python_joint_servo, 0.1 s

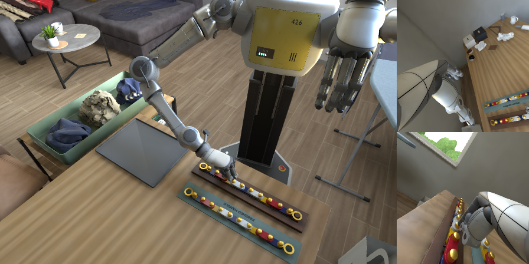R joints 42 51 -86 98 -20 12 70, 497 -43 60, 6 42 -90, 21 88 42, 0, tips 22 47 87, 19 50 134, 6 47 80, -10 43 71. L joints 100 63 -58 123 83 -96 81, 581 129 582, 0 0 -100, -100 0 0, 104, tips 9 10 133, 25 -112 135, 6 -113 135, -11 -113 131. Torso joints 774. Base. Camera 1056 45 863, -66 -27 -71, -37 93 -1
right.servo_j([0.732, 0.886, -1.493, 1.708, -0.357, 0.202, 1.219])
right.gripper.move(0.000)
right.move_thumb(0.022, 0.047, 0.087)
right.move_index(0.019, 0.050, 0.134)
right.move_middle(0.006, 0.047, 0.080)
right.move_ring(-0.010, 0.043, 0.071)
left.servo_j([1.745, 1.095, -1.015, 2.144, 1.455, -1.681, 1.422])
left.gripper.move(0.104)
left.move_thumb(0.009, 0.010, 0.133)
left.move_index(0.025, -0.112, 0.135)
left.move_middle(0.006, -0.113, 0.135)
left.move_ring(-0.011, -0.113, 0.131)
torso.move(0.774)
base.move(0.000, 0.000, 0.000)

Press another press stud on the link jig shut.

right.servo_j([0.707, 0.875, -1.480, 1.681, -0.356, 0.218, 1.198])
right.move_thumb(0.023, 0.047, 0.087)
right.move_index(0.018, 0.052, 0.135)
right.move_ring(-0.010, 0.044, 0.072)
left.servo_j([1.744, 1.094, -1.017, 2.141, 1.454, -1.680, 1.420])
